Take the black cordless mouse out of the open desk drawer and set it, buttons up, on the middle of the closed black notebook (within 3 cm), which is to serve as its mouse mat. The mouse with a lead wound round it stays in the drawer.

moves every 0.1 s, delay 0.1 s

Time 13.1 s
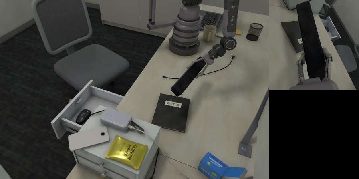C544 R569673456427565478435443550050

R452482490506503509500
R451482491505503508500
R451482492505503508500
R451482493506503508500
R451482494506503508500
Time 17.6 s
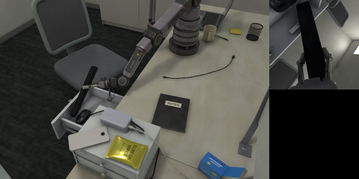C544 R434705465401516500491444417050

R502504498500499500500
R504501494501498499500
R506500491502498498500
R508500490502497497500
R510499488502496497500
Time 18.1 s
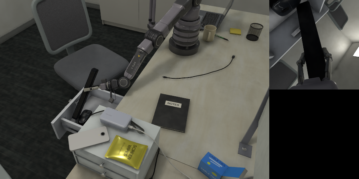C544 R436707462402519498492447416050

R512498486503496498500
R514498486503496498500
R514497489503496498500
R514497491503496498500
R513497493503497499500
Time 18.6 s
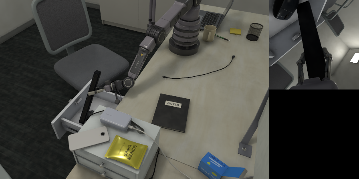C544 R443706456403523492496451413050

R512497495503498499500
R511498496502498499500
R510498497501498500500
R508498499502498500500
R504499499
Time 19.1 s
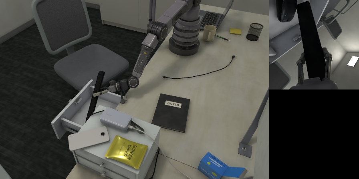C544 R450705453404526488500456410050

R501500500500500500500
hold
hold
R492499505
R487499511
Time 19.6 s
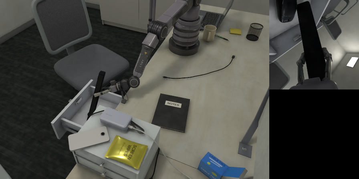C544 R450705453404526488500457410050

R496499510501499500500
R510498506502498500500
R520498504502497500500
R525498503502496500500
R526498503503496500500
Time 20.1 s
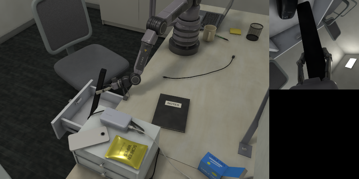C544 R452705457405527485503459409050

R525498504503496500500
R524498504503496500500
R523498505502496500500
R522498506502497500500
R520499506502497500500
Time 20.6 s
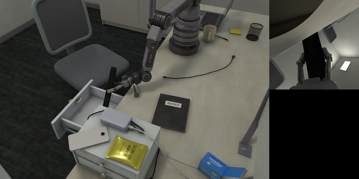C544 R467704460406528478511464407050

R516499507502497500500
R513499507502498501500
R511499506502498501500
R508499505
R504499503
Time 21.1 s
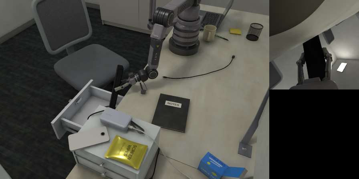C544 R475704463407528475515467407050

R501499501500500500500
hold
hold
R500492498
R501484496
R501477497498502500500
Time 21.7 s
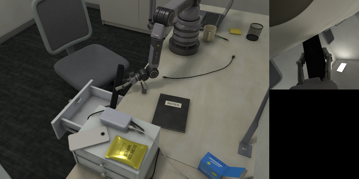C544 R476702463407529475515468407050

R502473501495505501500
R504469504490509501500
R507466506487513501500
R514463507484516501500
R521461507483517501500
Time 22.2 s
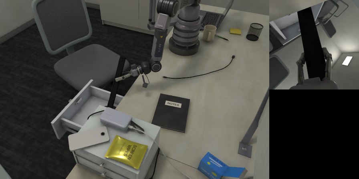C544 R478687464405525484504455411050

R530463505482516500500
R538467503482515498500
R544473501482513496500
R548480499483510495500
R552488497484508494500
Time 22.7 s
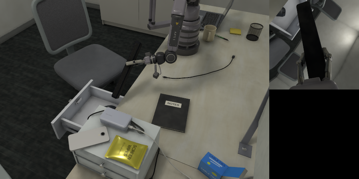C544 R493669467403525502481431430050

R553494496485507494500
R553500496486505493500
R553504496487504492500
R554506496487503492500
R554509496487503493500
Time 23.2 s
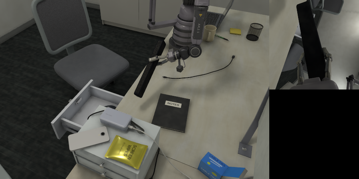C544 R525666465408539506462417458050

R553511498488503493500
R553512499488502492500
R552513500488502492500
R552514501488503492500
R552515503488503492500
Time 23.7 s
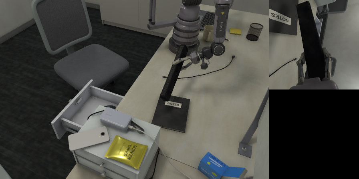C544 R551671464414551500450416478050

R552515504488503492500
R551516506488504492500
R551516507488504492500
R551516508488504491500
R550515509488504491500
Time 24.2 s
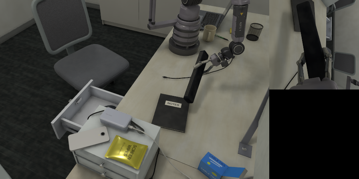C544 R580679466422562492438422501050

R550515510488504491500
R550516511488504491500
R550515511488505490500
R550514510488505489500
R551514509487504489500
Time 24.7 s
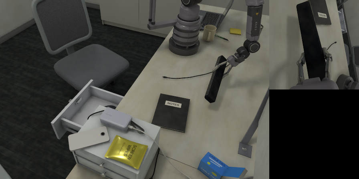C544 R608688471433572483426437523050

R551513507487504488500
R549511504488504487500
R546510501488503487500
R543508498488502487500
R540506495489501487500
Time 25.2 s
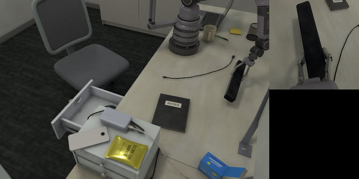C544 R638696474450580468417466543050

R535504491491501488500
R530503489492501489500
R525504488492500491500
R520506488494499493500
R513508491496499495500
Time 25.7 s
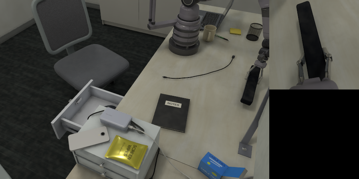C544 R656699470466583455413491549050

R507511494497499496500
R504511497
R501510499
R500508500
R500507500
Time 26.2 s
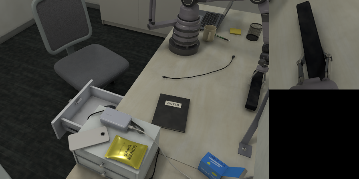C544 R661705466473582450412500548050

R500506500
R500504501
hold
hold
hold
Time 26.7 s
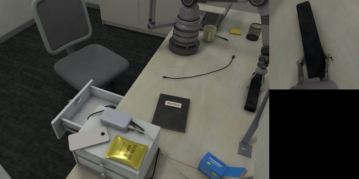C544 R661708466473582450412500548050

R500501500500500500530
hold
hold
hold
hold
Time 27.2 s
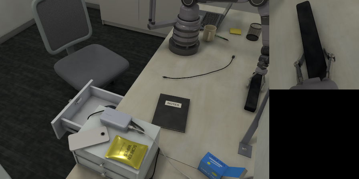C544 R661708466473582450412500548065

hold
hold
hold
R500497500
R500491500
R500485500
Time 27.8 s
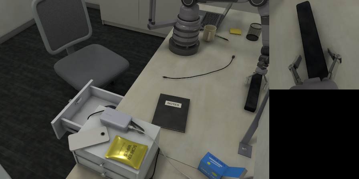C544 R661708466473582450412500548080

R500481500
R498480500502498501495
R494481499504493503500
R483484499507487505500
R467487498509484507500
